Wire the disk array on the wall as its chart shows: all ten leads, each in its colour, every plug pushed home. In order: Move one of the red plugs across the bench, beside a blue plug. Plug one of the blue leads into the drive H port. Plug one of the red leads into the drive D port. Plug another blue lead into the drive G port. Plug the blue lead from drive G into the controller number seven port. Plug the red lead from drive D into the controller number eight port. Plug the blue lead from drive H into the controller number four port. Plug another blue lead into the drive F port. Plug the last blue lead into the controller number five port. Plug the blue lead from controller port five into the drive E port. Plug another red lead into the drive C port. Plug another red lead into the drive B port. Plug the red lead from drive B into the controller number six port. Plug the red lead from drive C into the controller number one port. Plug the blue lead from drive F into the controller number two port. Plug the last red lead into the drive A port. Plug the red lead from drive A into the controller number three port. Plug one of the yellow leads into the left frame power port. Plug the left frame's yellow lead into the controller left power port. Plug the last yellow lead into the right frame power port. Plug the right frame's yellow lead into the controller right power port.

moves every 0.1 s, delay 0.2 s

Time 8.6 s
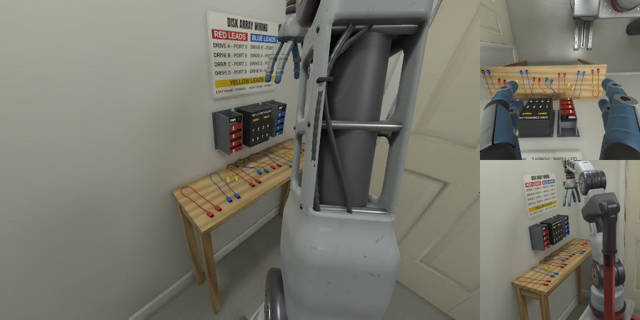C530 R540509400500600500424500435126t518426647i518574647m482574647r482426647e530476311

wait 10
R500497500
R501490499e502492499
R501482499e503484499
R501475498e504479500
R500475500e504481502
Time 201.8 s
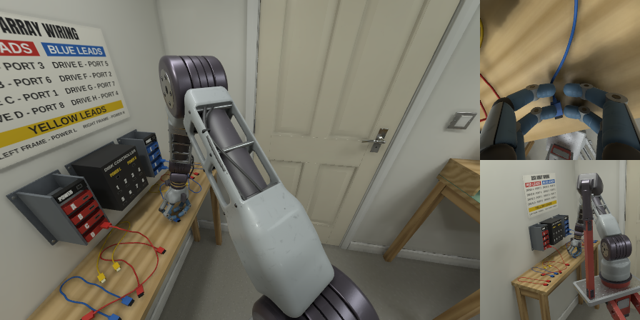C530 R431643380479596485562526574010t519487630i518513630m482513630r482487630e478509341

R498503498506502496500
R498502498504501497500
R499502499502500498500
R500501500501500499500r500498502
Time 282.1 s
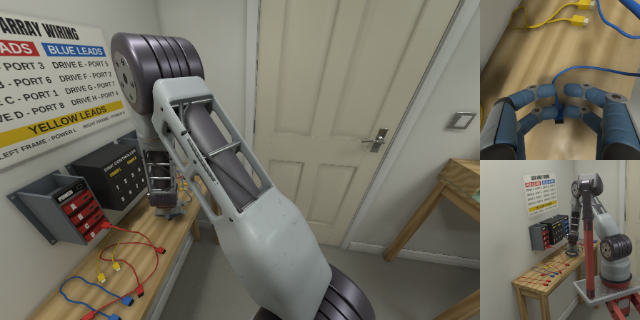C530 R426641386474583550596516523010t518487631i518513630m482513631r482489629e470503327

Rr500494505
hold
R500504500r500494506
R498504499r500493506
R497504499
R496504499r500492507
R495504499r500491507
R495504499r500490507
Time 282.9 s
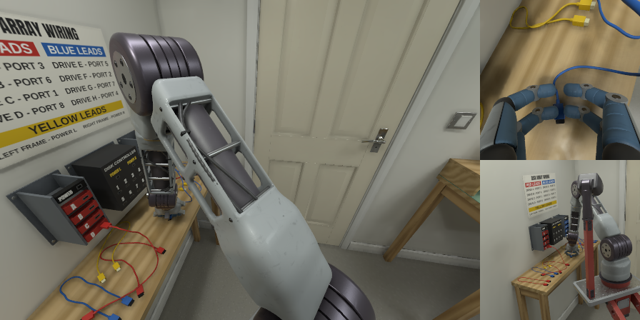C530 R426641386474583550596516523010t518487631i518513630m482513631r482490629e470503327

R494504499r500490507
R495504499r500490507
R494504498
R495505498m500497499
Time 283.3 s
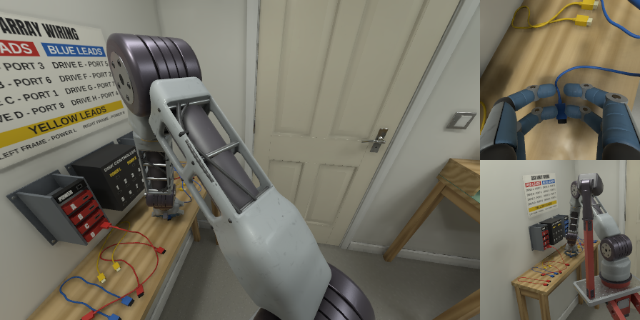C530 R424641385474583550596516523010t518487631i518513630m482515631r482487630e469503327

R495502499m500499499r500502498
R497500500r500506496
R498500500r500507495
Rr500507496
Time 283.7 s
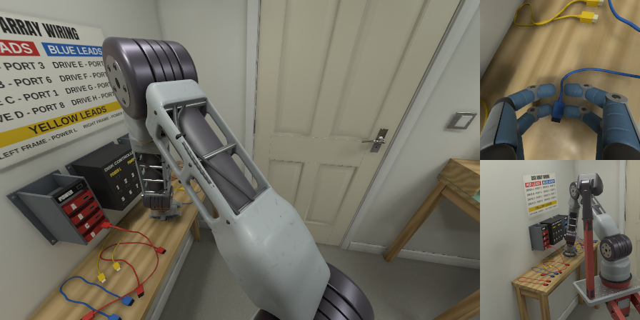C530 R422642384474583550596516523010t518487631i518513630m482513630r482481635e467504326

Rm500499500r500507496
hold
R500500500m500498500r500506496
Rr500506497
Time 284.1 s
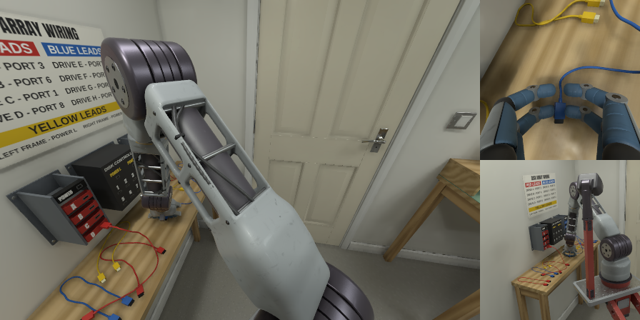C530 R422642384474583550596516523010t518487631i518513630m482515631r482485631e467504326

Rm500497500r500506497
Rr500507497
Rm500496499
R500500499500502499500
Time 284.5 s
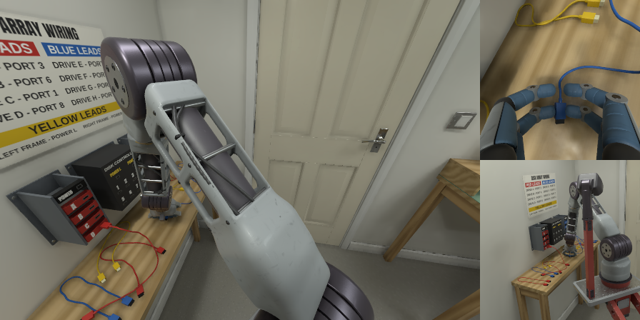C530 R422642384474583550596516523010t518487631i518513630m482515631r482485631e467504326

R501500497500505498500m500495499r500507497
R503499494501510496500
R505498491501514495500m500494498r500507497
R506498489499518494500m500493497r500507497
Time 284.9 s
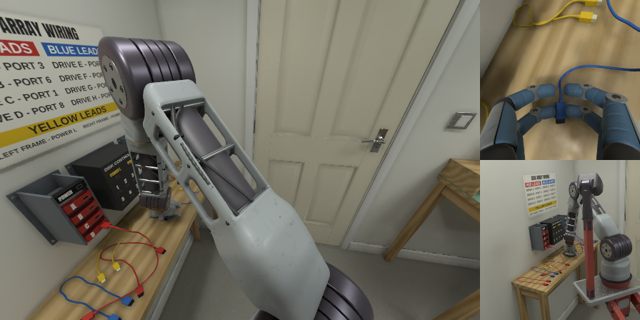C530 R422642384479583551597514518010t518487631i518513630m482516632r482486631e466504324

R506499488497520494500r500507497
R507500487495522495500m500492496
R508500486494525497500m500492495
R508501485493527498500m500491495
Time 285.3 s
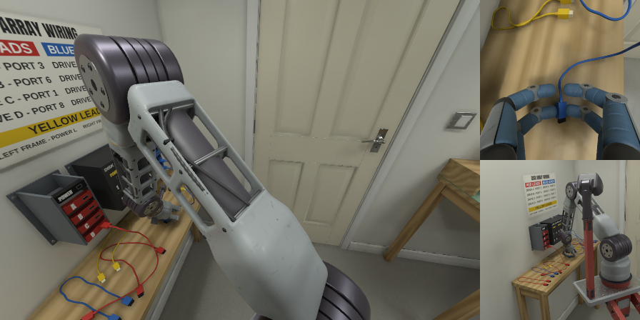C530 R425641379499585552600506493010t518487631i518513630m482516633r482487630e462504319

R508501485492527499500m500491494
R506501487490527501500
R505501488490526504500m500490493
R504502488490526506500
